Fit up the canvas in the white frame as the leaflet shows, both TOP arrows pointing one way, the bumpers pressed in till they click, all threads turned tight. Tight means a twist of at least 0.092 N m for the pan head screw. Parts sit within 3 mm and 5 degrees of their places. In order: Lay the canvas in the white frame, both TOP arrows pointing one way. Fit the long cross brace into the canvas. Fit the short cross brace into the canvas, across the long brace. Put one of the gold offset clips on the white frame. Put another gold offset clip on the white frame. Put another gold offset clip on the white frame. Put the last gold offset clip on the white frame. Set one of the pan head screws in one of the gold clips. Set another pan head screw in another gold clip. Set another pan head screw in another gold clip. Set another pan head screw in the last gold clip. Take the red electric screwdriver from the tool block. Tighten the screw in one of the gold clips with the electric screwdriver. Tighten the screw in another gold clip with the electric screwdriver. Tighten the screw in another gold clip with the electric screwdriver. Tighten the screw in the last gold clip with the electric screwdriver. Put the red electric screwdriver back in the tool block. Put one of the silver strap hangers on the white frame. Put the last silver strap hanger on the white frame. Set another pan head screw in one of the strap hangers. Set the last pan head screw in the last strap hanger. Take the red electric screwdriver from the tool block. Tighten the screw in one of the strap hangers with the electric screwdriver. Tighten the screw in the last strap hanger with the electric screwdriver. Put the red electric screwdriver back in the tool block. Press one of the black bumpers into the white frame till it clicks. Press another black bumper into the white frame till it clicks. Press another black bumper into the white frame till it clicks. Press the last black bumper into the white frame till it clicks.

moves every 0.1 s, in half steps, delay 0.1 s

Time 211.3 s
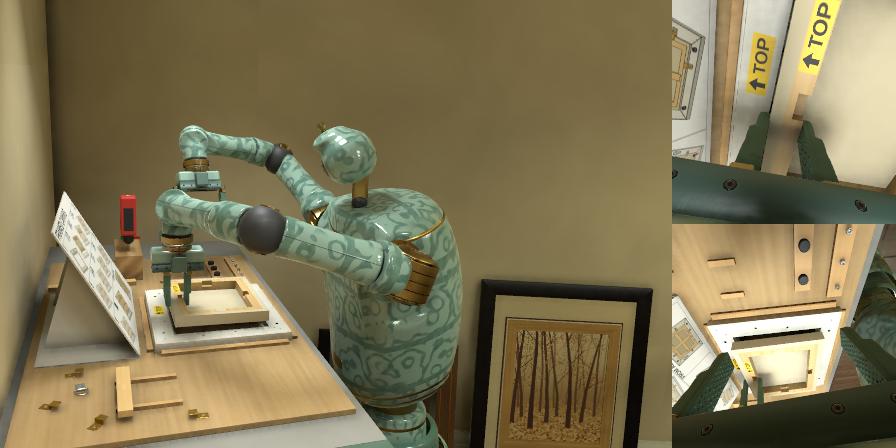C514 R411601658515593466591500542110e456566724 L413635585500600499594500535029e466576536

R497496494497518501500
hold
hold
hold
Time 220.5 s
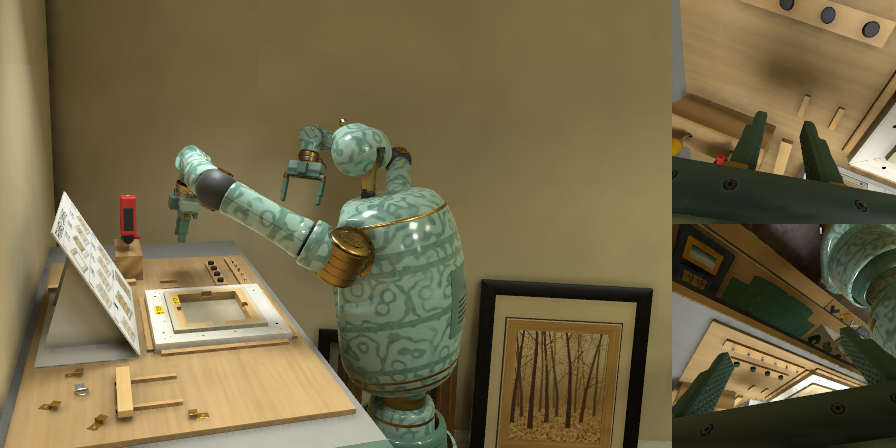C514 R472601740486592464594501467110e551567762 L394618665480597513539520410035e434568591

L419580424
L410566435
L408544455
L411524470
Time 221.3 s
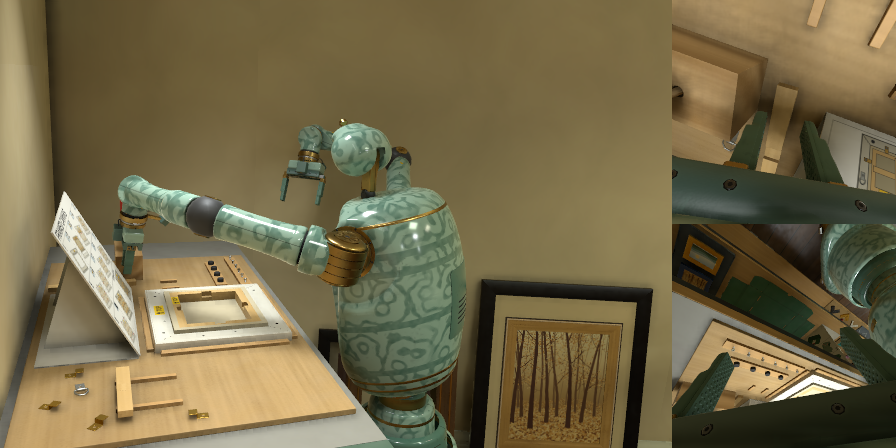C514 R472601740486592464594501467110e551567762 L363637647481597513539519410035e429584592

hold
hold
hold
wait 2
L501498503
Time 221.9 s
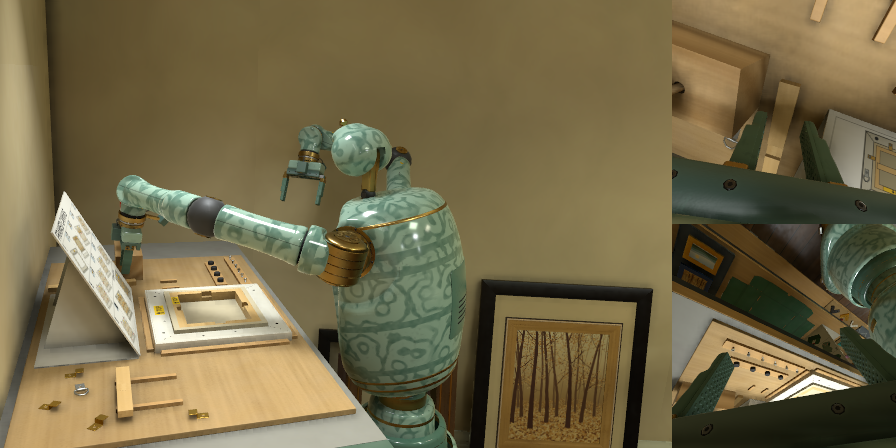C514 R472601740486592464594501467110e551567762 L363636647481597513539519410035e429584593

hold
hold
hold
L491518499497500498500
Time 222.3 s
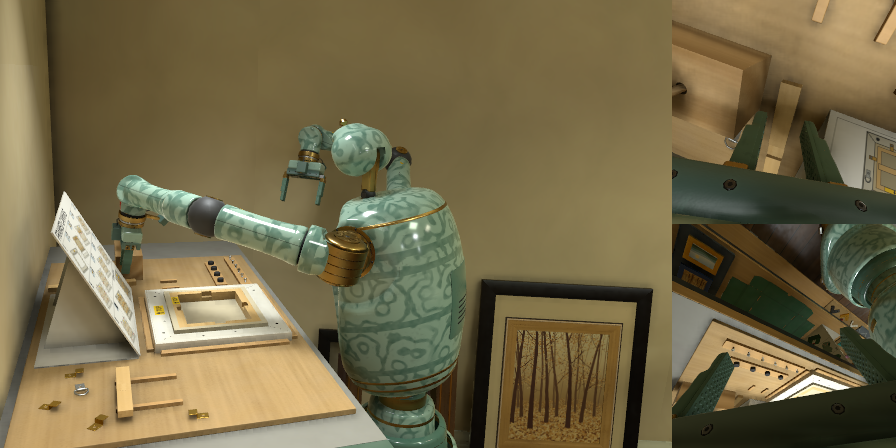C514 R472601740486592464594501467110e551567762 L363636647481597513539519410035e429584594

L484538500493500496500
L486544504
L491536504
L496522500
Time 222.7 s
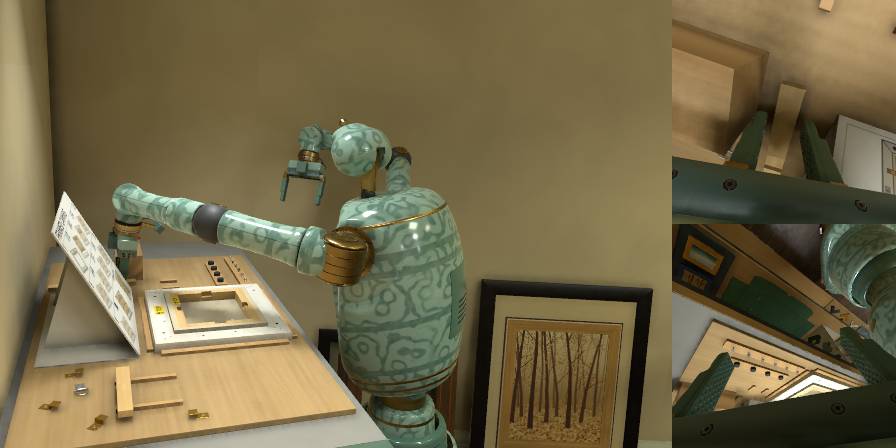C514 R472601740486592464594501467110e551567762 L360644648483598510539516409035e430590602

L498512499
L499504502
L499502502500500500465
hold
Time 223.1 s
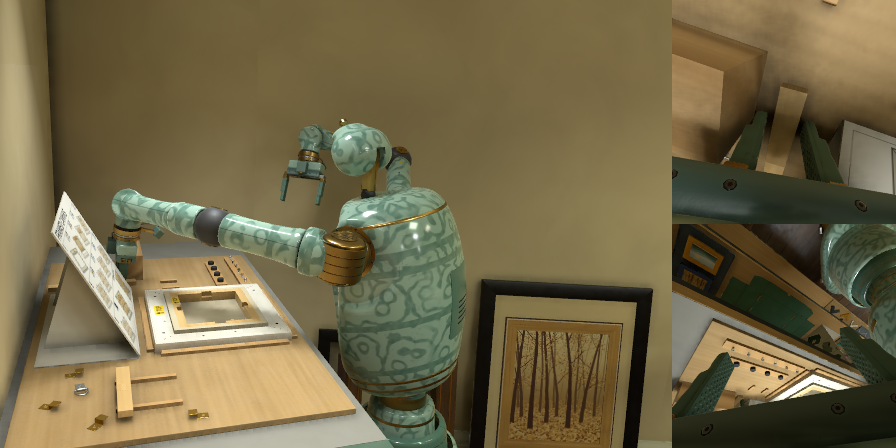C514 R472601740486592464594501467110e551567762 L360646648483598510539516409035e431592604

L501498498
hold
L501496498
L503480499
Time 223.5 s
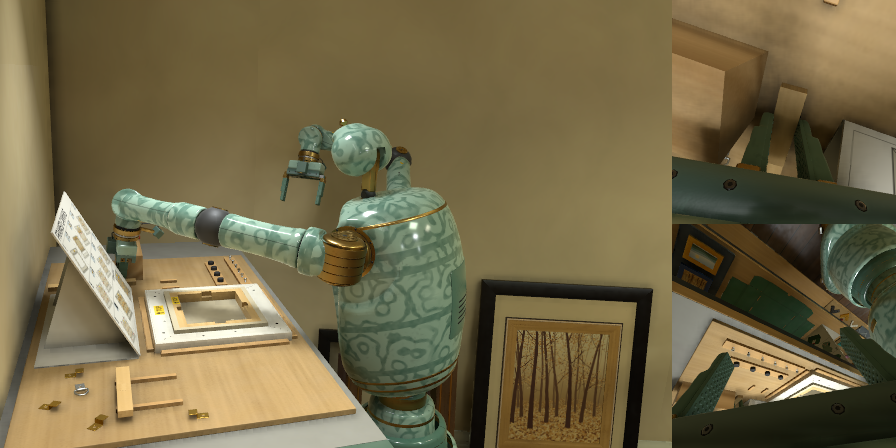C514 R472601740486592464594501467110e551567762 L360646648483598510539516409023e431593604

L504464498
L510456494
L518458492
L523454497500498500500
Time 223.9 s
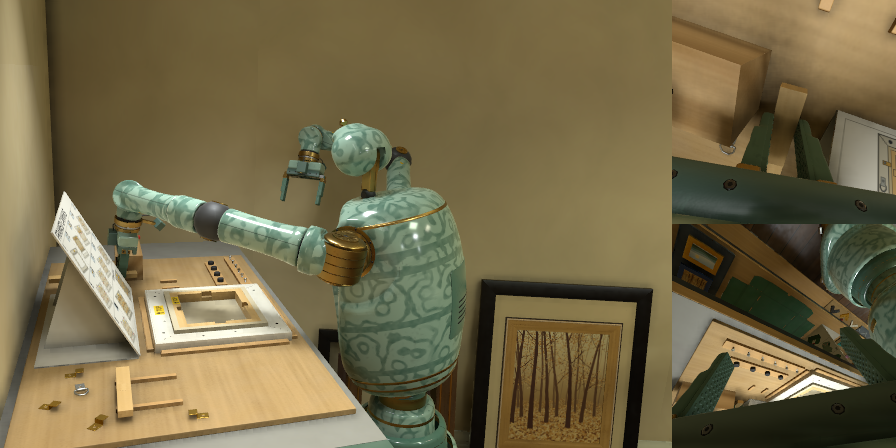C514 R472601740486592464594501467110e551567762 L361639647482598510539516409023e431589602

L528448503
L540440512
L548434517
L556440524500498500500
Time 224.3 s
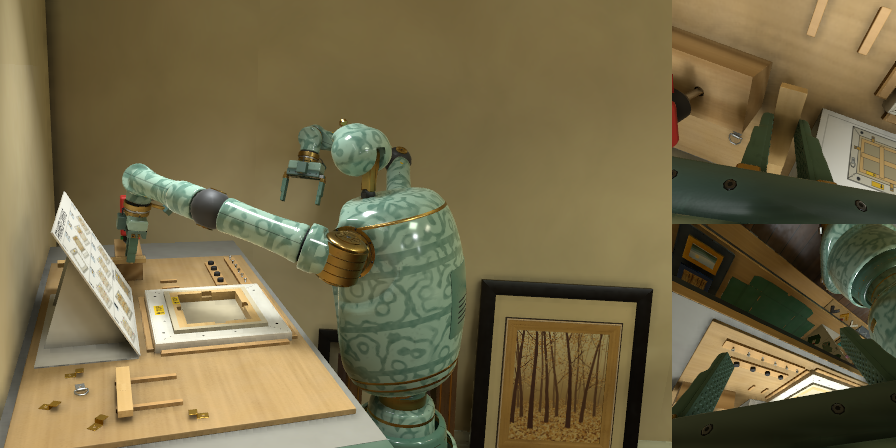C514 R472601740486592464594501467110e551567762 L367628649482598509540516410023e431580595

L563452528
L567462528
L565466524
L559460514501502498500
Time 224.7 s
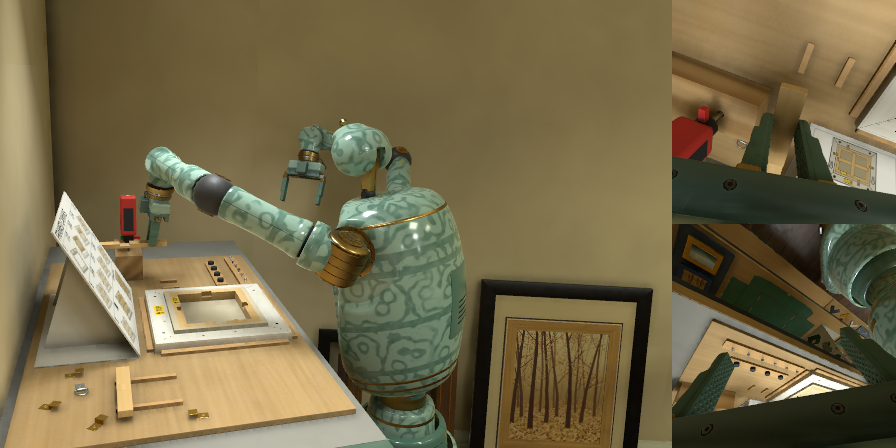C514 R472601740486592464594501467110e551567762 L382617655481598509541516410023e433570590

L550454502501504498500
L545450483
L542450464498498499500
L537462452498478496500
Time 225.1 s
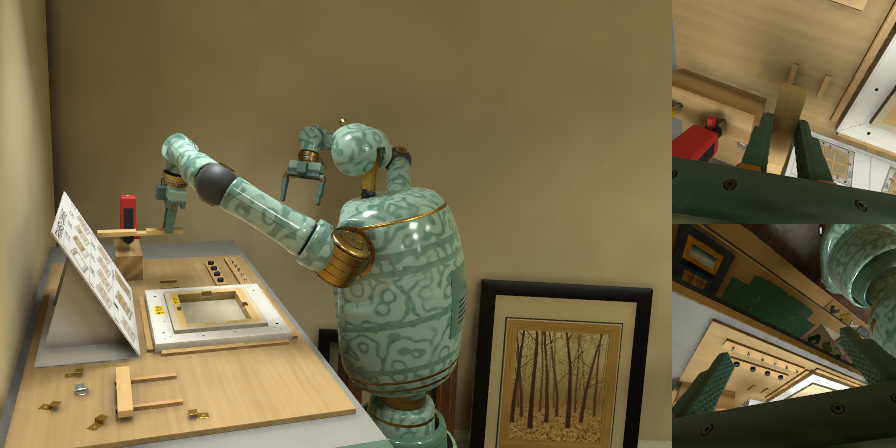C514 R472601740486592464594501467110e551567762 L390609653482598510540517410023e435564586

L533478448497456494500
L530488446496440491500
L530490441497434489500
L533490436499432490500
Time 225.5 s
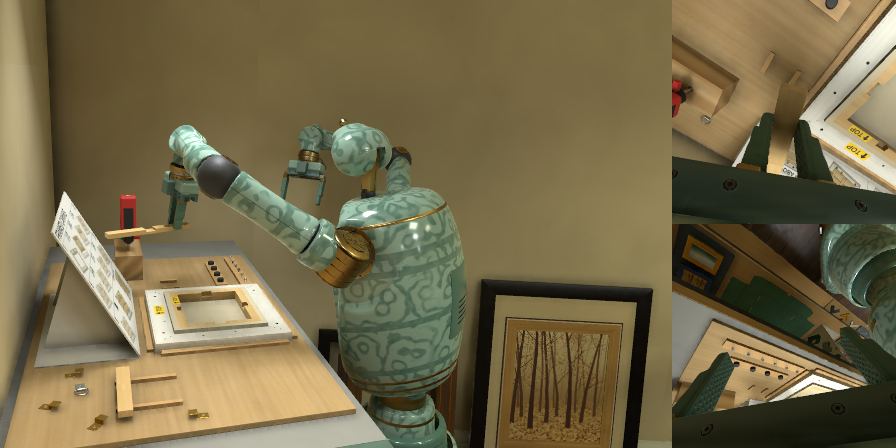C514 R472601740486592464594501467110e551567762 L397604642484599502568513428023e438559577

L536492428501432491500
L537492426502432489500
L538492427502432489500
L539492430502434489500
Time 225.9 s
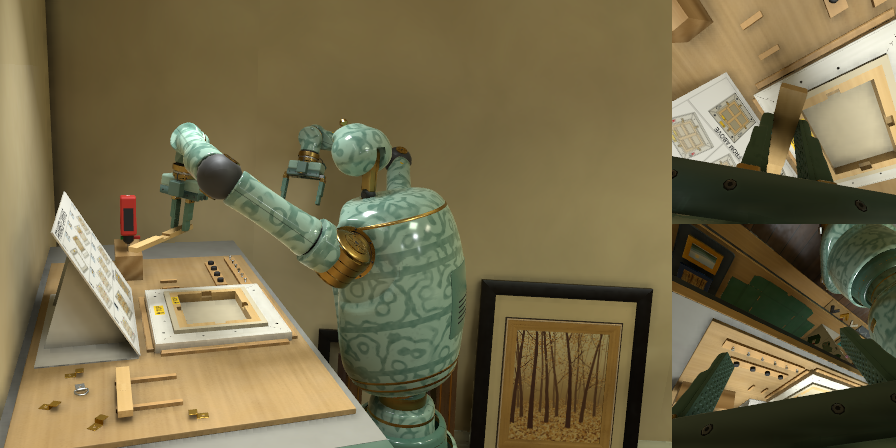C514 R472601740486592464594501467110e551567762 L404602628491600497595508468023e440557566

L540492428503432490500
L536492431505434491500
L533492436505440491500
L527494451504454493500
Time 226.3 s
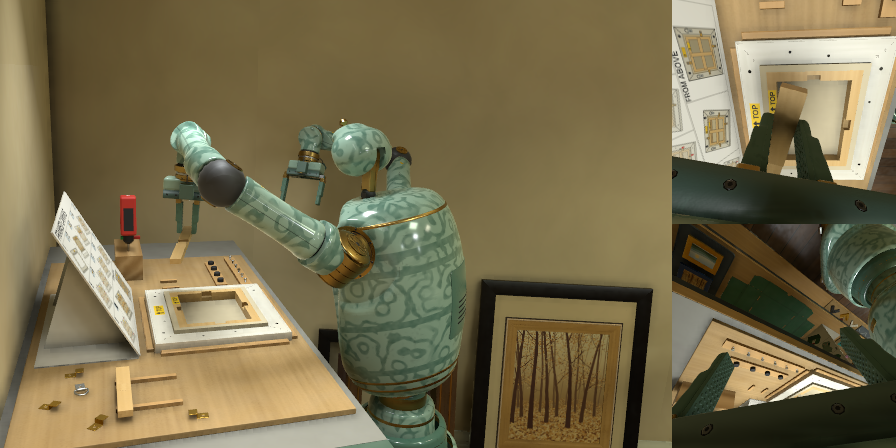C514 R472601740486592464594501467110e551567762 L412601614498600498599503516023e444558552

L521502468502468497500
L524542491496482495500
L529586510491492495500
L532612521489498496500
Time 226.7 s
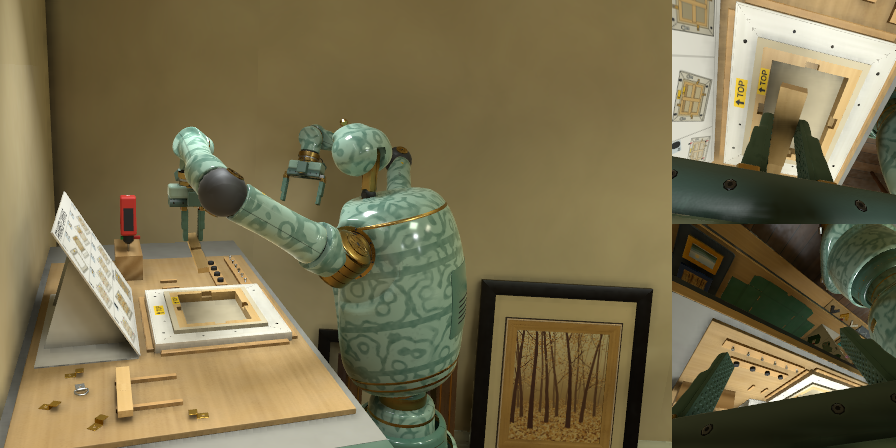C514 R472601740486592464594501467110e551567762 L417606609501600497594500535023e445561544

L531608523489500496500
L528598519491500495500
L524582514493500496500
L517562510
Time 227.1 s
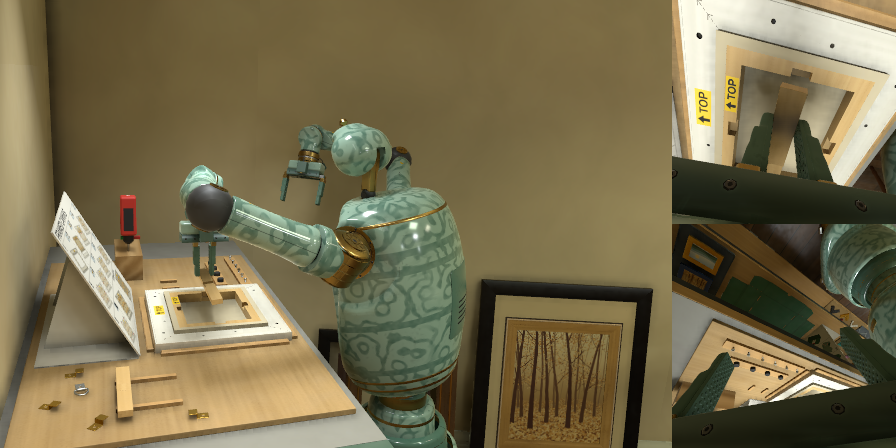C514 R472601740486592464594501467110e551567762 L423628613505599489593500536023e439570548

L510542506
L503520502
L503506499
hold
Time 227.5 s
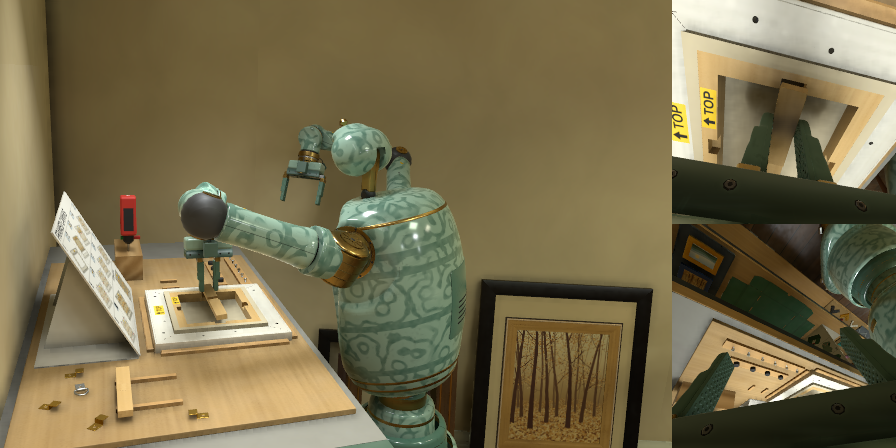C514 R472601740486592464594501467110e551567762 L425636614505599488593500536023e436574550

hold
hold
L500502500500500496500
L500504500500500493500
L503504499499500490500
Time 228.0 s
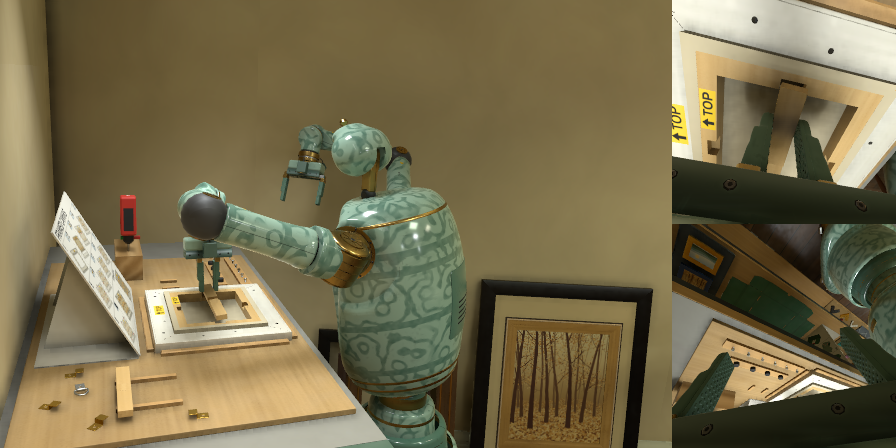C514 R472601740486592464594501467110e551567762 L425637614507599488593498536023e436574550

L503504499499500490500
L503506499502498489500
L503506499501498491500
L500502500
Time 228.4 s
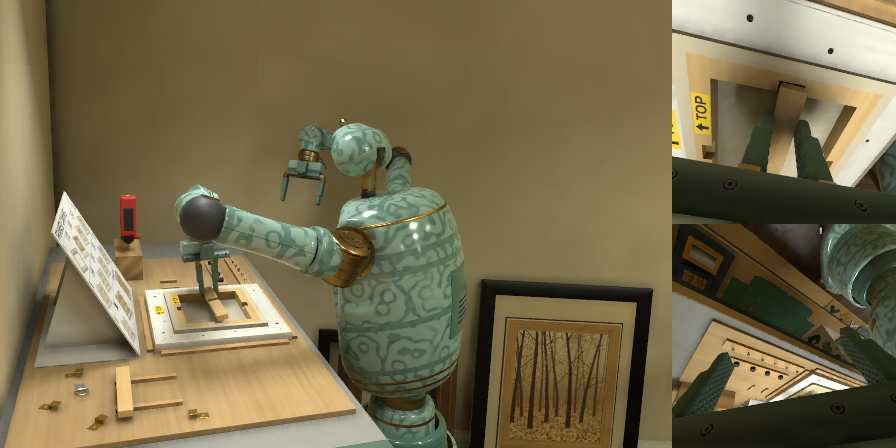C514 R472601740486592464594501467110e551567762 L426638614515598488593490536023e435576551

L499500502499500497500
L497500501501498498500
L498502499
L500504500503498502500
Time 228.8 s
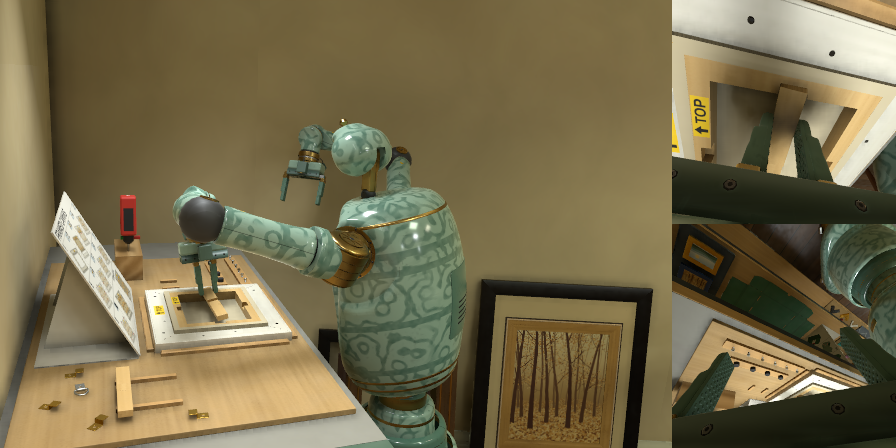C514 R472601740486592464594501467110e551567762 L425639614516598488592489537023e435577551

L500504500503500502500
L500502500
L500502500502504501500
hold
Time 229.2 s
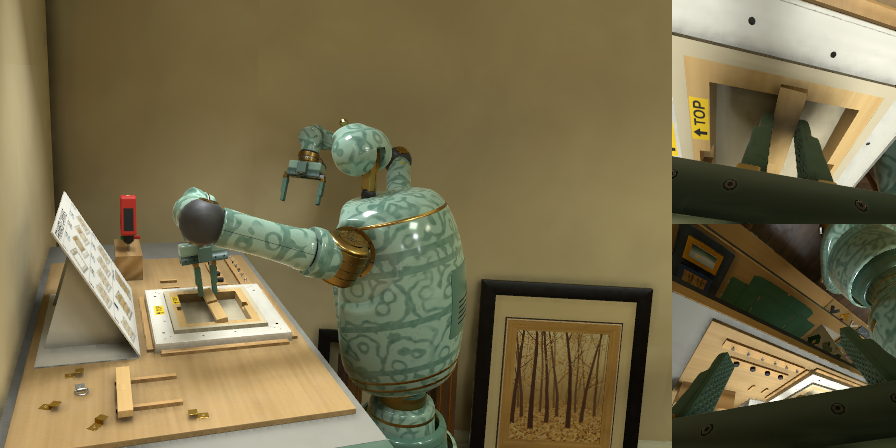C514 R472601740486592464594501467110e551567762 L425639614515598490593489536023e435577550

L500502500499504502500
L503502499498502508500
L503504499496500514500
L503506499497500512500
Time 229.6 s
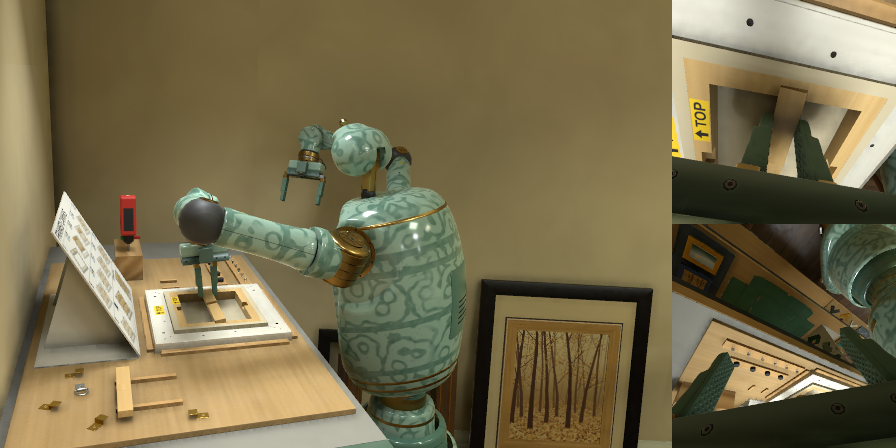C514 R472601740486592464594501467110e551567762 L425640614509599488594495535023e435577550

L503506499499500506500
L503506499500498504500
L503506499
L503504499499498502500
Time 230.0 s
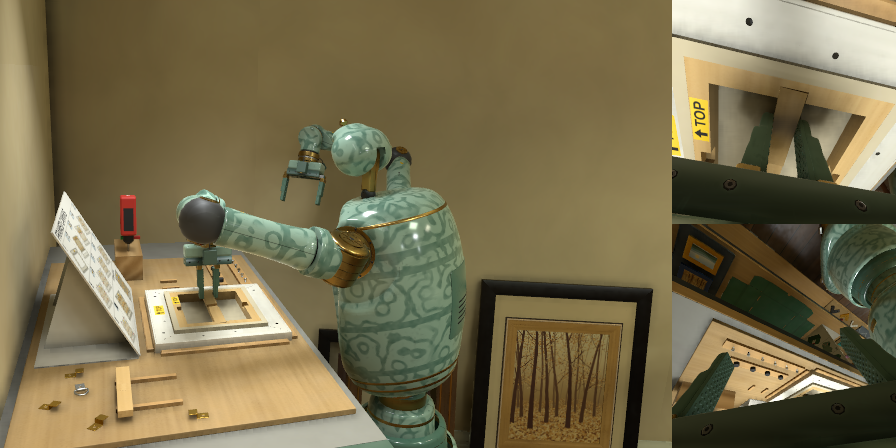C514 R472601740486592464594501467110e551567762 L425641614505599488594499535023e435577550

hold
hold
hold
L501500498500500500513
hold
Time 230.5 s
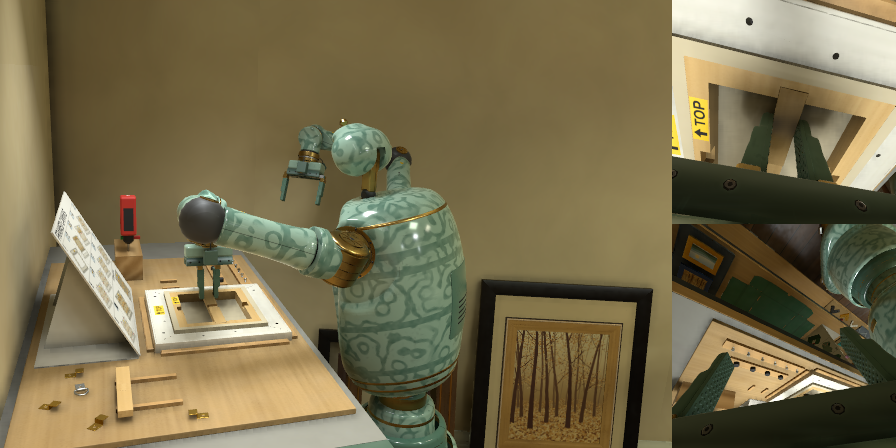C514 R472601740486592464594501467110e551567762 L425641614504599487594500535023e435577550

hold
hold
L501494498
L503480490
L503466479500496500510
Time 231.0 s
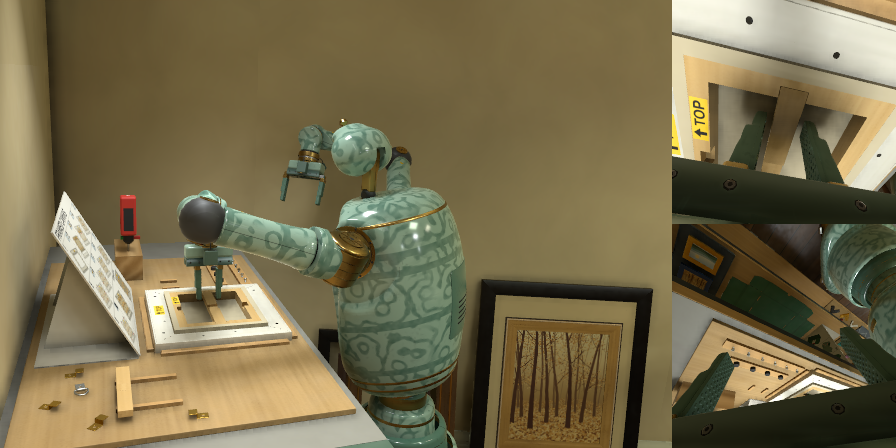C514 R472601740486592464594501467110e551567762 L425641614505599487594500535036e436576549

L505464461502474501500
L507472441502450501500
L507476421502432501500
L507478406502422501500
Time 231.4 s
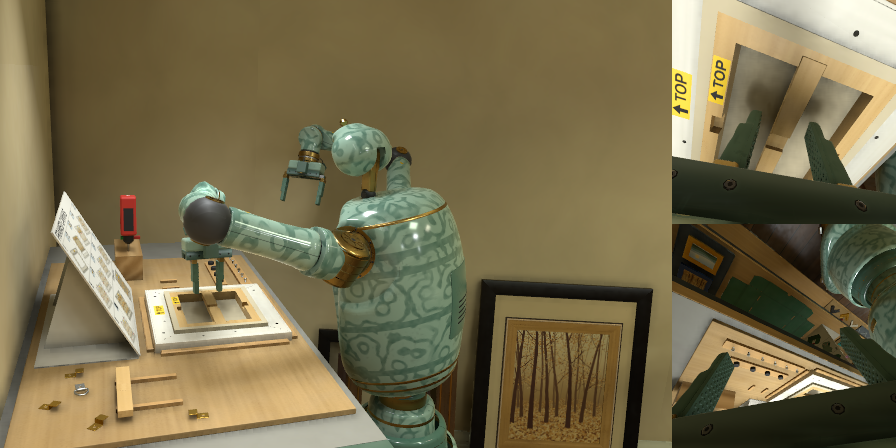C514 R472601740486592464594501467110e551567762 L426634604506599490582500557046e442576537

L505480394502416501500
L502486387501416503500
L497490391501418503500
L492494395501416503500
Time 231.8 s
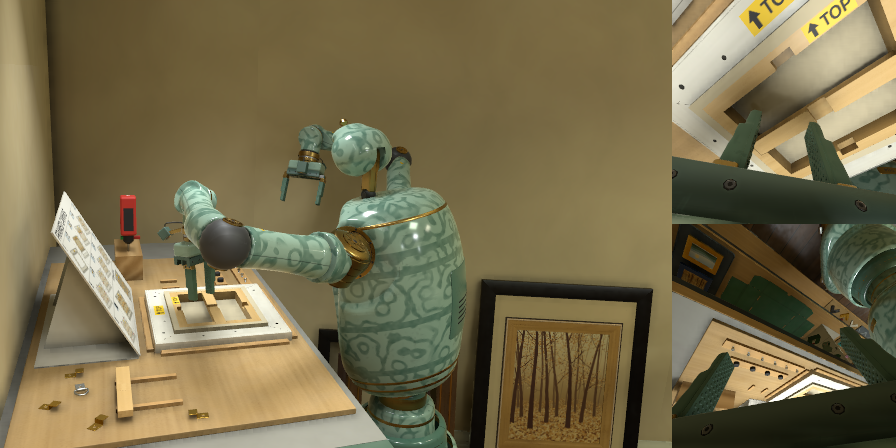C514 R472601740486592464594501467110e551567762 L427631585509600496543500590046e452582522

L488498395499416502500
L484502393496416502500
L482504389496416502500
L482504389496416502500
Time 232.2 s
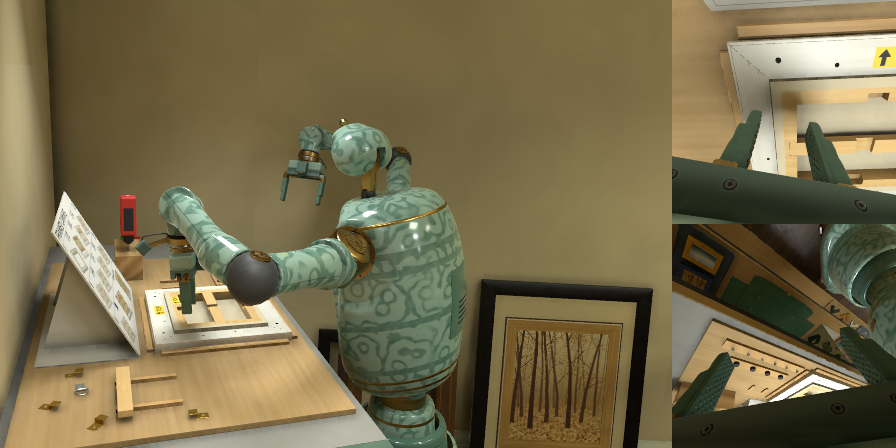C514 R472601740486592464594501467110e551567762 L424630563508600502484500599046e466593510

L482504389496418502500
L483504388496418502500
L483504390495418501500
Re500500500 L482504389495416501500e532504489
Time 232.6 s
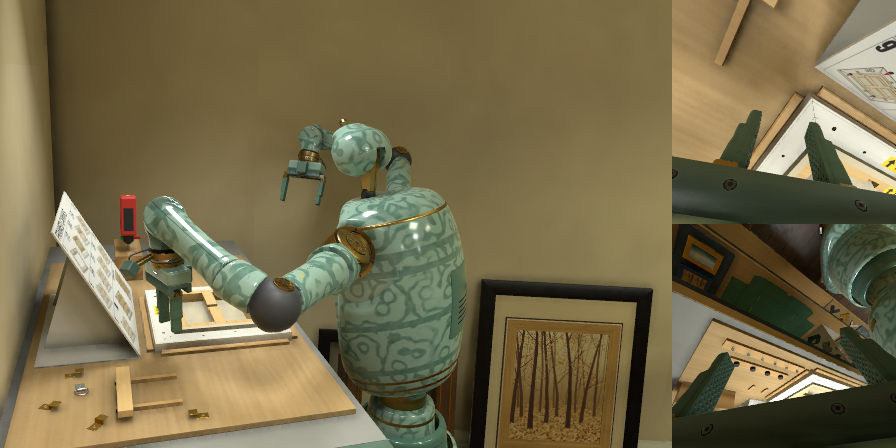C514 R472601740486592464594501467110e551567762 L420631538504600504426500567046e478604504

L483504388495416501500e527494490
Re500500500 L483504388495416501500e520486493
L484502398495418501500e511484497
Re501498498 L486504406494420499500e505482499
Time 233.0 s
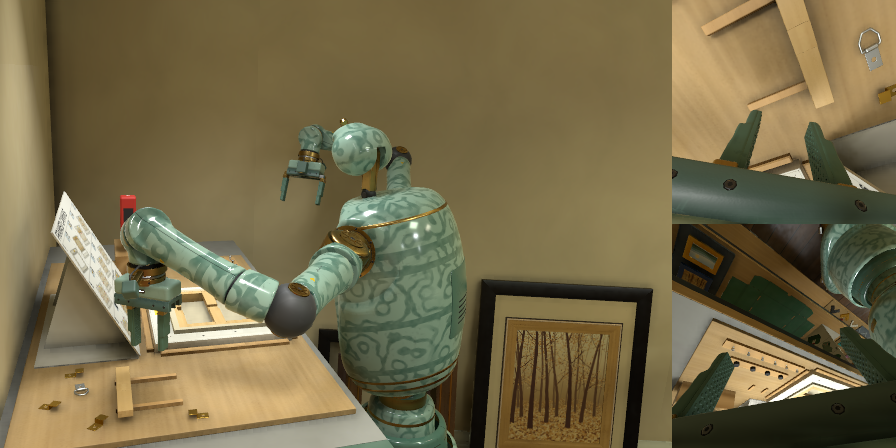C514 R472601740486592464594501467110e551567762 L416632514501600502401501512046e483602503

L487502423496432500500e499484502
L491506437496446500500
L492510454497470501500
L495514465
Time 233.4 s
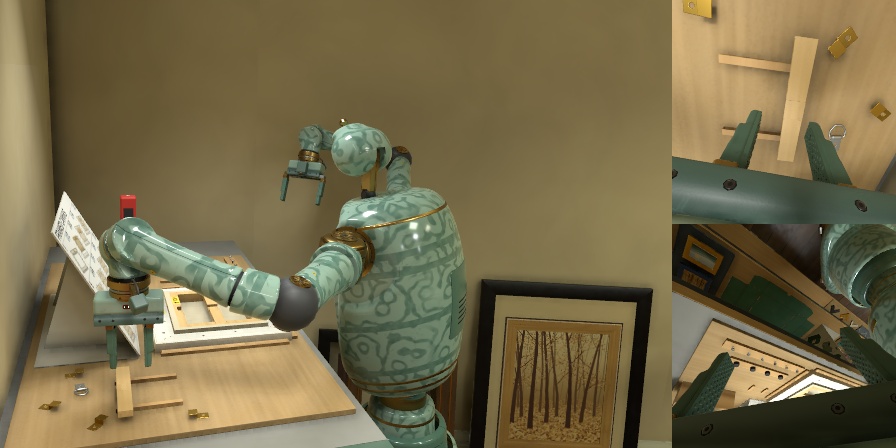C514 R472601740486592464594501467110e551567762 L414633501501600501405502470046e483600503

L498510480
hold
L500500500
hold
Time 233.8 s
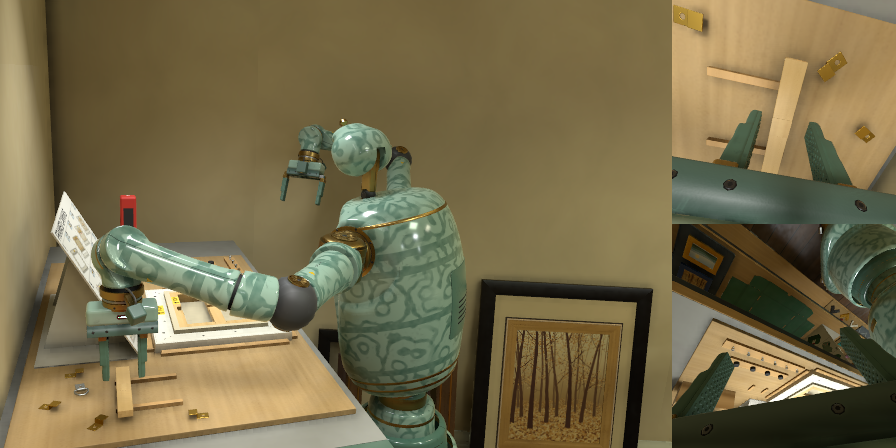C514 R472601740486592464594501467110e551567762 L414635496501600500406501466046e482600503

hold
hold
L500500500
L498500499
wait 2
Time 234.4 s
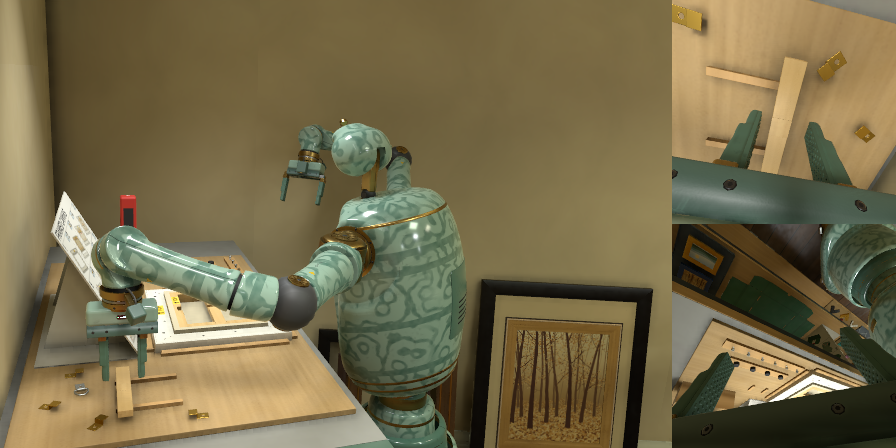C514 R472601740486592464594501467110e551567762 L413635496501600500406501466046e482600503

hold
L503520495500498500500
L504540489
L503544490500498500500
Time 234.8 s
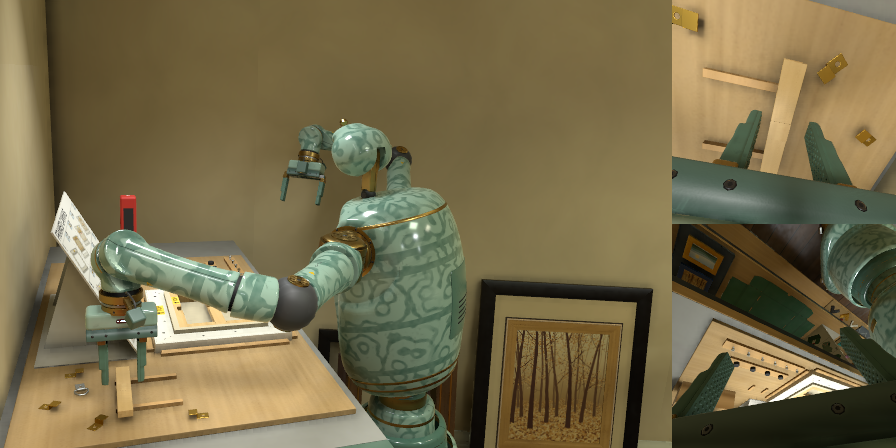C514 R472601740486592464594501467110e551567762 L414638495501600500406501465046e482600503

L503536495
L503522499
L502510501
L500504500
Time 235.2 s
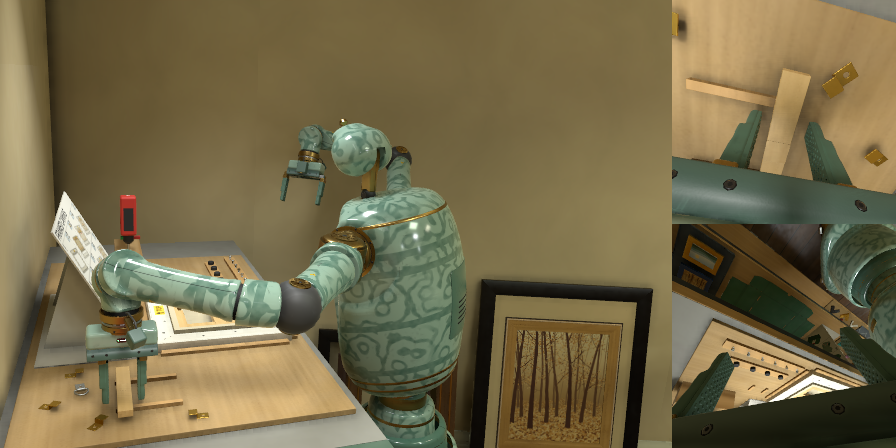C514 R472601740486592464594501467110e551567762 L414645494502600500406501465046e484601502

L500502500500500500460
L500500500500500500460
L503498499500500500466
L501498498
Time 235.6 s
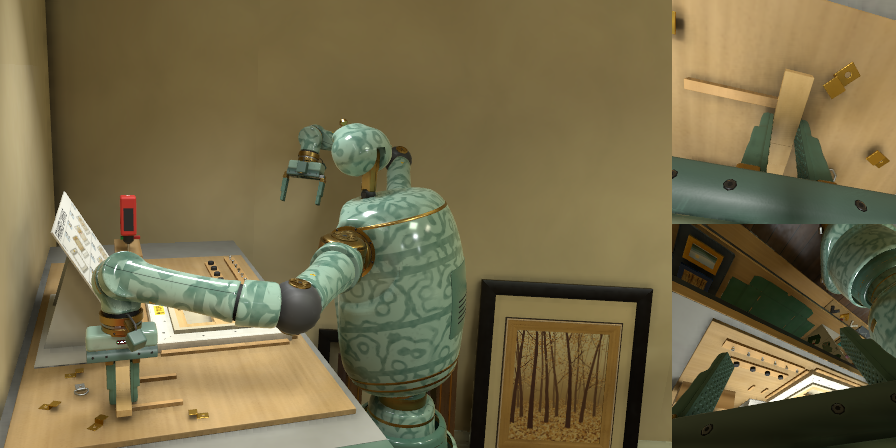C514 R472601740486592464594501467110e551567762 L414645494502600500406501465023e484601502

L502496501
L501482510
L503468523500502500500
L505468547500516500500
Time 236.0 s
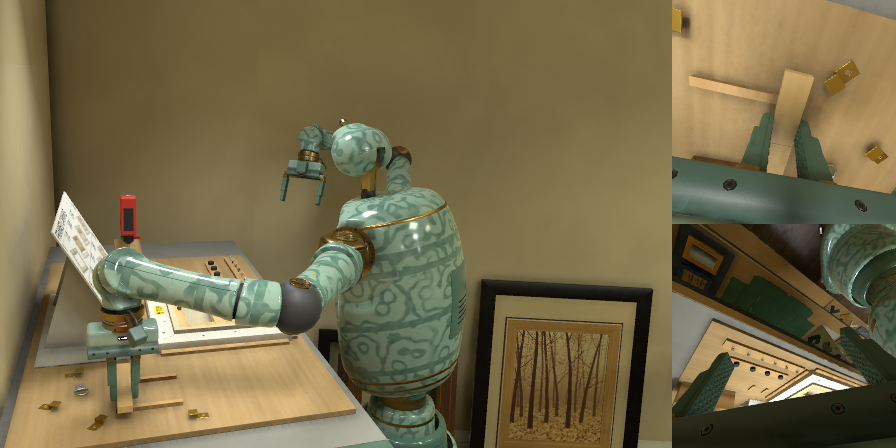C514 R472601740486592464594501467110e551567762 L414643495501600500406501465023e484601502

L509474568500532500500
L511480592500546500500
L513480612500556500500e493502500
L513480624501558498500e481502505
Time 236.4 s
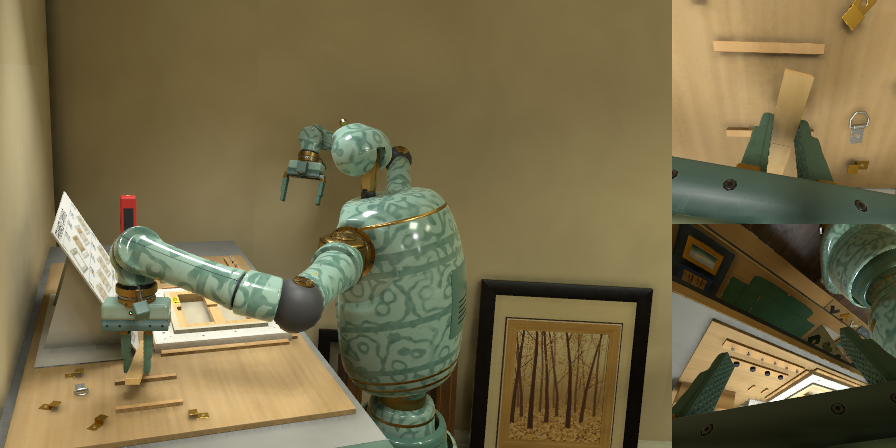C514 R472601740486592464594501467110e551566762 L416637515501600498400501495023e485600502

L514480626503556499500e470498508
L514484626503556499500
L514488626501556498500
L513492628501556498500
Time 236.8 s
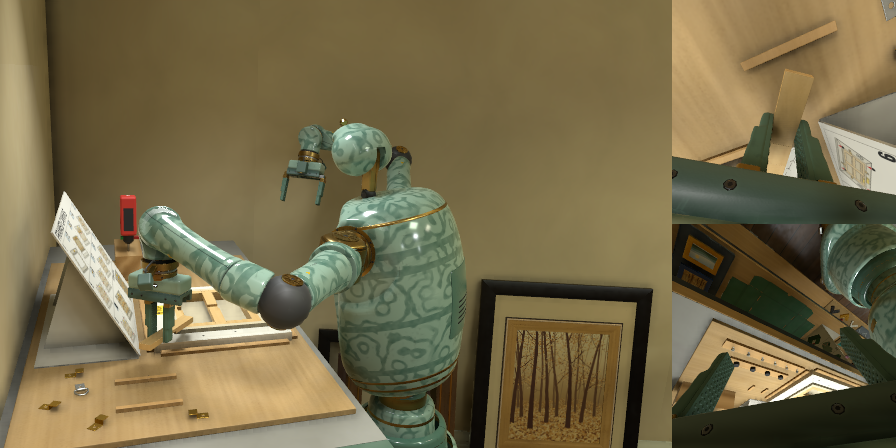C514 R472601740486592464594501467110e551566762 L418634538501600498405501530023e480600504

L513496631503558499500
L514500629503558499500
L514502629503558499500
L514504629501558498500
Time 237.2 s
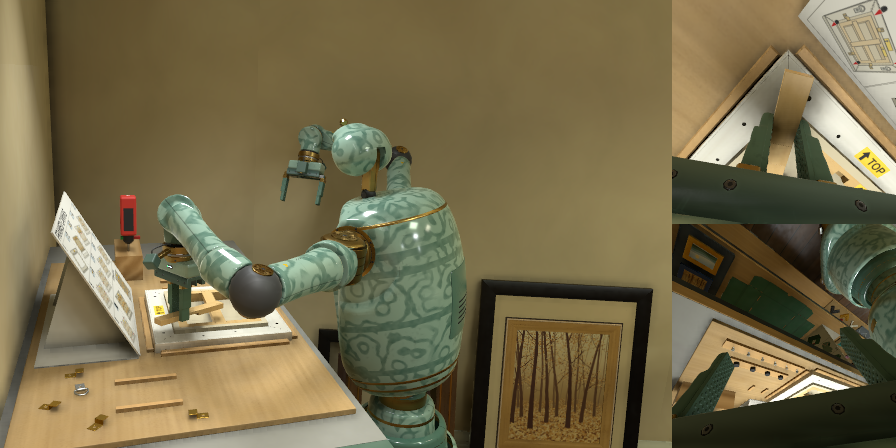C514 R472601740486592464594501467110e551566762 L422634568501600498428502570023e462597512

L514506626501558498500e417486562
L513506612503554499500
L509506591503546499500
L506512564503528499500
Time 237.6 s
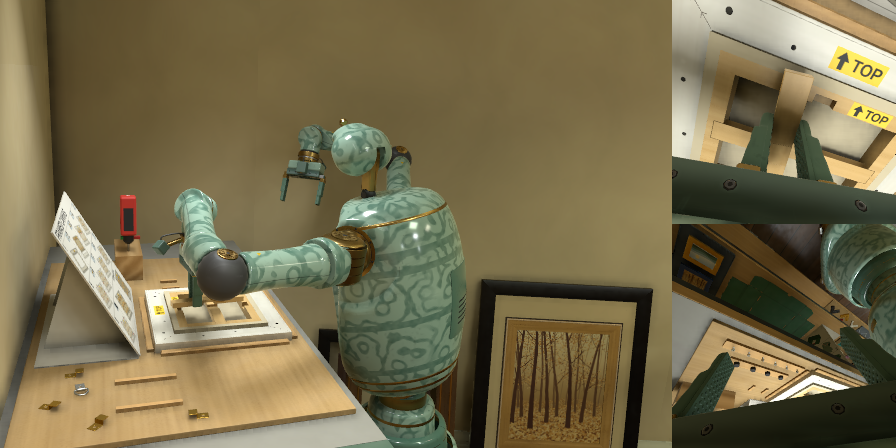C514 R472601740486592464594501467110e551566762 L424635591501600498460502592023e447595525

L504518540
L503512518502502501500
hold
hold
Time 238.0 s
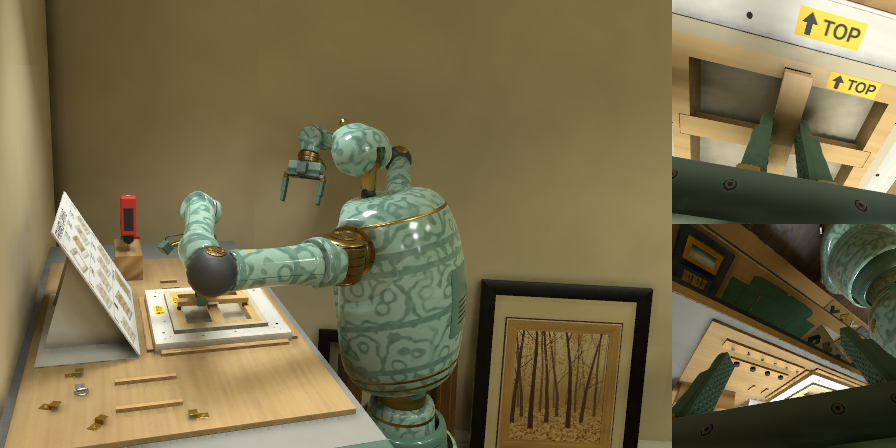C514 R472601740486592464594501467110e551566762 L424638596501600499465501593023e444596528

hold
hold
L500500500504498500500
L500502500509498501500
L502504501510498499500
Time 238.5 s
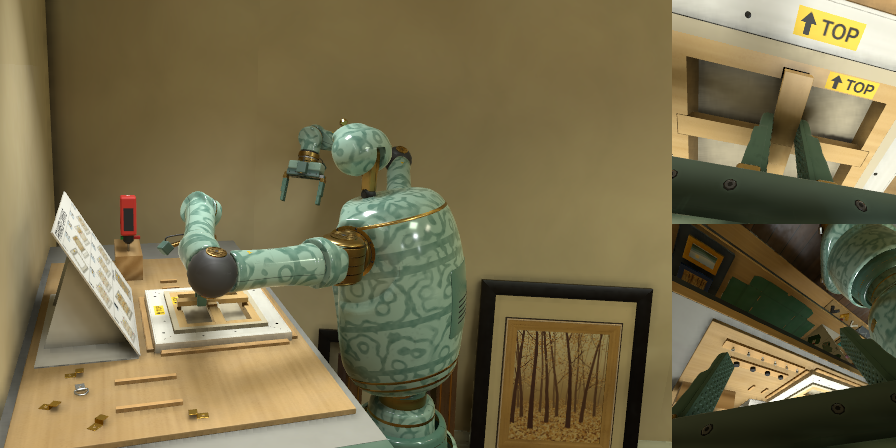C514 R472601740486592464594501467110e551566762 L424638596501600501464499593023e444596528

L502504501510498499500
L500502500512500500500
L500502500510500499500
L501502498507498500500
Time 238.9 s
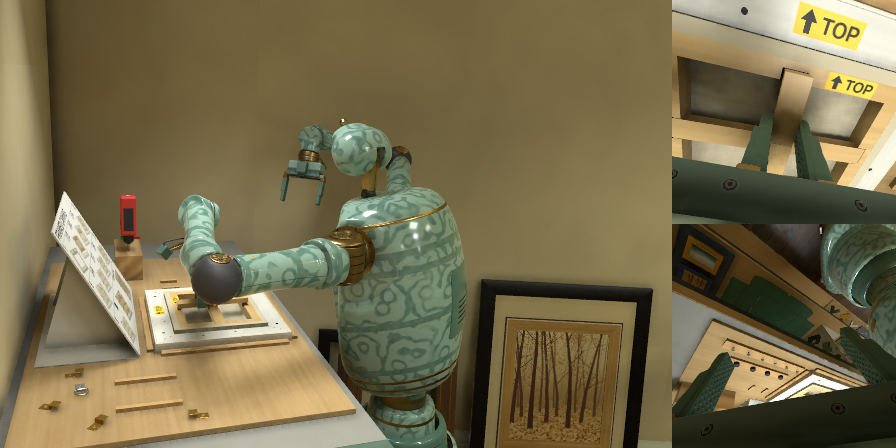C514 R472601740486592464594501467110e551566762 L424639596501600509463492593023e447598525

L498502499
L499502497500498500500
L499502497499498502500
L499506497
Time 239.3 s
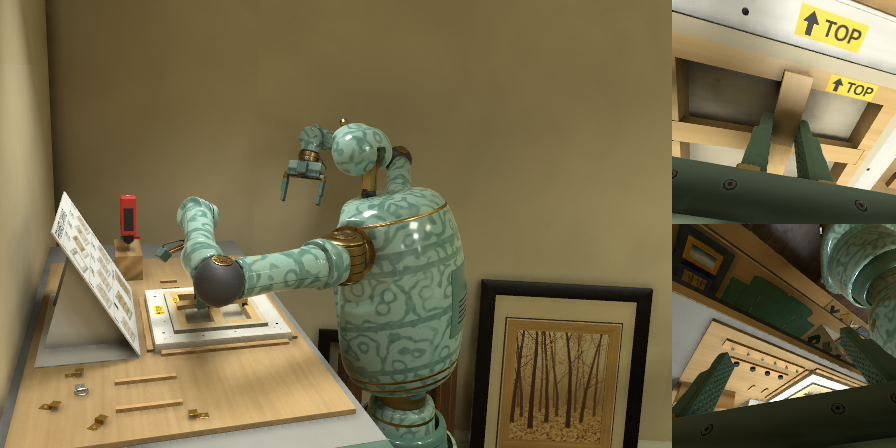C514 R472601740486592464594501467110e551566762 L424639596501599510462491592023e448599524

L501508498498500503500
L501508498499502502500
L501506498500504500500
L501504498501504498500
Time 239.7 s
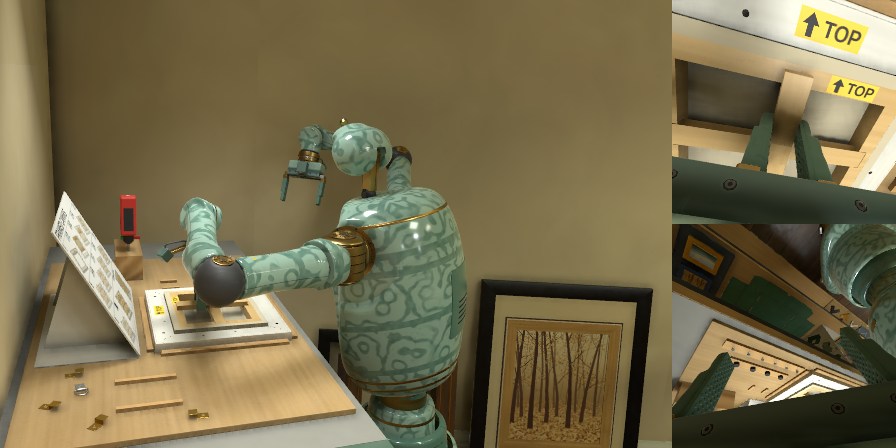C514 R472601740486592464594501467110e551566762 L424640596498600509463491592023e448599524

L501506498498504499500
L500508500492502498500
L502508501487500495500
L502510501489500496500
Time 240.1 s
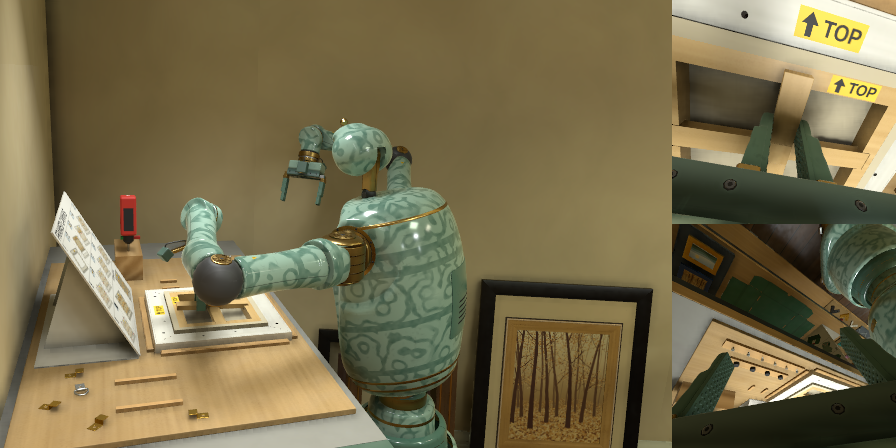C514 R472601740486592464594501467110e551566762 L424641596498600505464494593023e447599524

L502510501493500496500
L502512501495500497500
L502514501
L500500500500500500500
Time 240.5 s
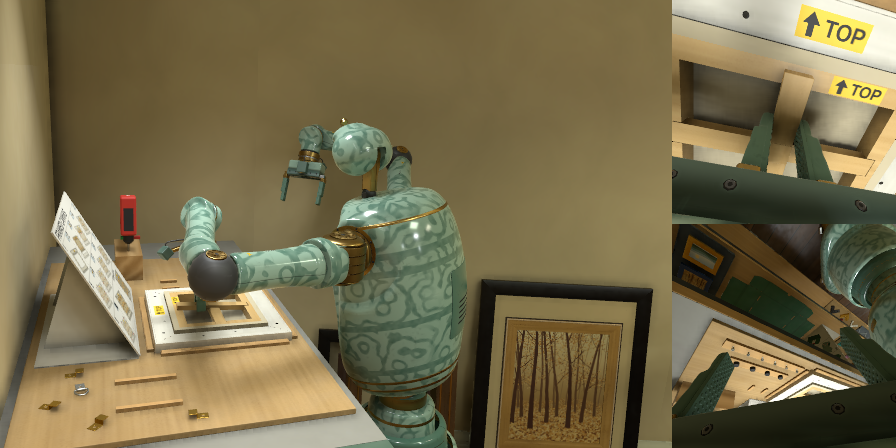C514 R472601740486592464594501467110e551566762 L424641596500600499464501593023e444598528

L500500500503500499500
hold
hold
hold
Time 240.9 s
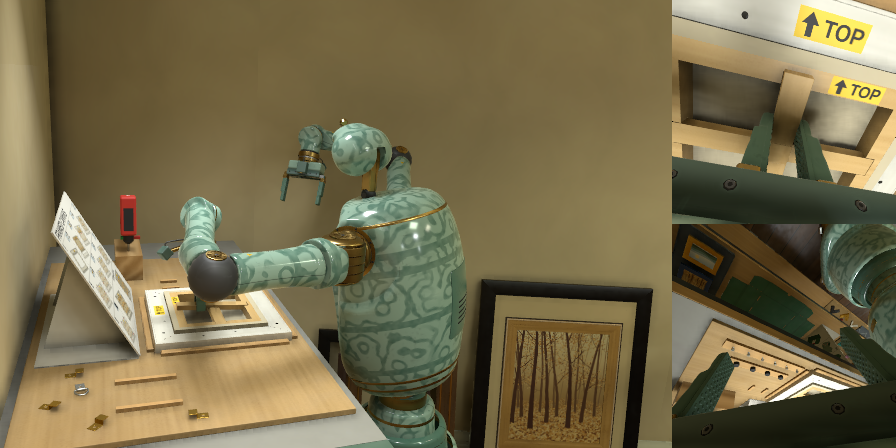C514 R472601740486592464594501467110e551566762 L424641596500600500464500593023e445598527

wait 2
L502502501501498498500
hold
L502504501501496498500
hold
L503506502501496498500
L502506504499494497500
L502508504
hold
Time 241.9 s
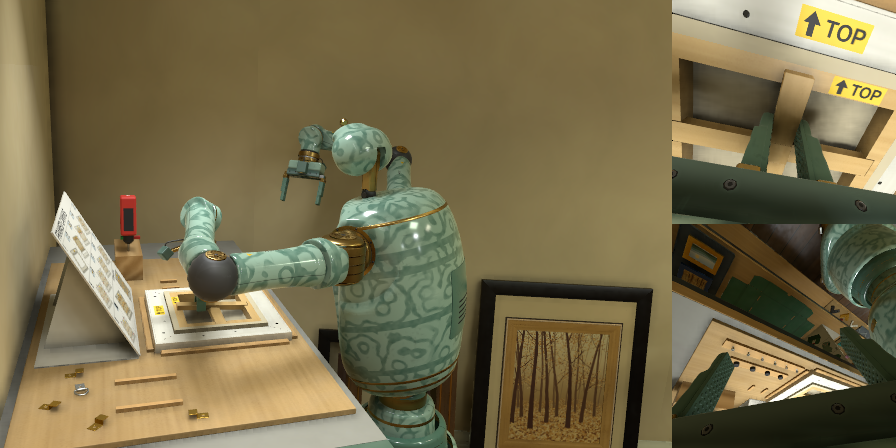C514 R472601740486592464594501467110e551566762 L424641596500600500463501593023e444598528

hold
L501508503501494498500
hold
L502508504
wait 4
L502508501501498498500
L502508501501500498500
hold
